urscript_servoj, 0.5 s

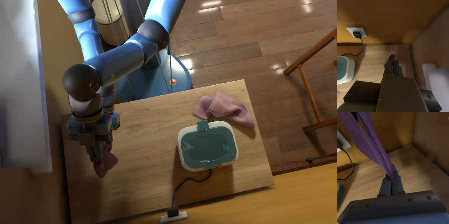R joints -8 -10 112 -24 -45 -149, 563 -213 290, 86 -17 -47, -22 -97 -6, 8. L joints -44 43 89 -19 -94 23, 609 -192 507, 64 -17 -75, -23 -97 2, 6. Torso joints 833. Base. Camera 678 -6 1151, -23 4 -97, 20 98 0
servoj([-0.1403, -0.1707, 1.9571, -0.4227, -0.7791, -2.6030]) # right
rq_move(234) # right
servoj([-0.7644, 0.7524, 1.5570, -0.3295, -1.6485, 0.4030]) # left
rq_move(238) # left
set_torso([0.833])
set_base([0.000, 0.000, 0.0000])

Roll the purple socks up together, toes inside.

servoj([-0.0882, -0.1717, 1.9573, -0.2224, -0.7400, -1.9972]) # right
rq_move(255) # right
servoj([-0.6471, 0.6947, 1.6394, -0.2076, -1.7714, 0.5231]) # left
rq_move(246) # left
set_base([0.000, 0.000, -0.0001])
